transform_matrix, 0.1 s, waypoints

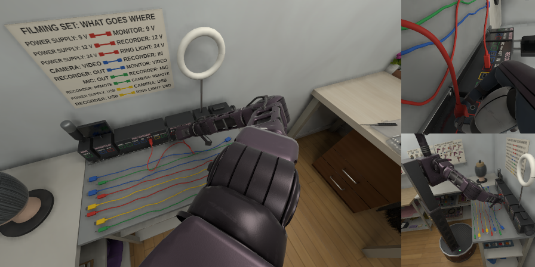R 419 -433 58, 51 -37 -77, 60 80 2, 2, tips 10 28 104, 14 48 106, 6 37 56, -8 35 49, -18 34 45. Base. Head -59 52. Camera 88 -68 697, 31 -53 -79, -86 -51 0
matrix: -0.610 0.604 0.513 0.419 0.475 0.797 -0.374 -0.433 -0.635 0.016 -0.773 0.058; gripper: 0.002; thumb: 0.010 0.028 0.104; index: 0.014 0.048 0.106; middle: 0.006 0.037 0.056; ring: -0.008 0.035 0.049; little: -0.018 0.034 0.045
base: 0.000 0.000 0.000
head: -1.038 0.908

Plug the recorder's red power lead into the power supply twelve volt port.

matrix: -0.610 0.604 0.512 0.421 0.475 0.797 -0.374 -0.436 -0.634 0.015 -0.773 0.057; gripper: 0.000; thumb: 0.012 0.036 0.102; index: 0.014 0.042 0.104; ring: -0.008 0.035 0.050; little: -0.017 0.034 0.046
base: 0.000 -0.001 0.001
head: -1.026 0.909
